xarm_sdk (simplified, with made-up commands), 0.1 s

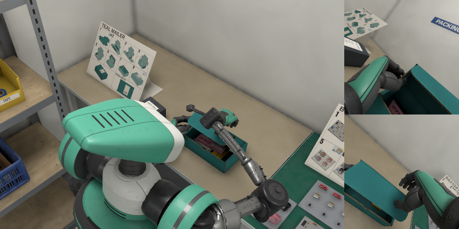R 544 4 197, 17 1 -98, 98 7 17, 44, tips 15 18 124, 21 76 126, 4 77 125, -12 77 121, -27 79 110. L 557 159 127, 90 -43 -6, -43 -86 -26, 0, tips 17 -41 124, 21 -57 127, 3 -53 125, -12 -56 120, -28 -49 110. Base. Camera -379 -485 1269, 56 45 -70, 63 -77 0
right.set_servo_cartesian([543.7, 4.1, 197.5, 170.0, 0.2, 93.8])
right.set_gripper_position(385)
right.move_thumb(15.1, 18.1, 124.4)
right.move_index(21.4, 76.4, 125.6)
right.move_middle(4.4, 76.9, 125.4)
right.move_ring(-12.4, 76.7, 121.5)
right.move_little(-27.5, 78.9, 109.5)
left.set_servo_cartesian([557.3, 158.5, 127.5, -103.1, -74.8, -103.1])
left.set_gripper_position(0)
left.move_thumb(16.6, -41.3, 123.7)
left.move_index(20.5, -57.1, 127.2)
left.move_middle(3.4, -53.2, 124.8)
left.move_ring(-11.8, -56.1, 120.0)
left.move_little(-27.9, -49.3, 109.6)
base.move(0.0, 0.0, 0.0)

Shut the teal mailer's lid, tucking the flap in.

right.set_servo_cartesian([543.8, 4.1, 190.3, 170.0, 0.2, 93.8])
right.set_gripper_position(396)
right.move_thumb(15.4, 16.9, 124.5)
right.move_index(21.1, 76.8, 125.2)
right.move_middle(4.4, 76.6, 125.3)
right.move_little(-27.6, 79.1, 109.5)
left.set_servo_cartesian([558.1, 158.3, 124.6, -104.5, -74.7, -102.1])
left.move_thumb(11.9, -61.0, 115.1)
left.move_index(19.7, -39.2, 120.4)
left.move_middle(4.0, -48.8, 122.7)
left.move_ring(-12.5, -56.4, 120.1)
left.move_little(-27.8, -49.2, 109.6)
base.move(-0.1, -0.1, 0.0)
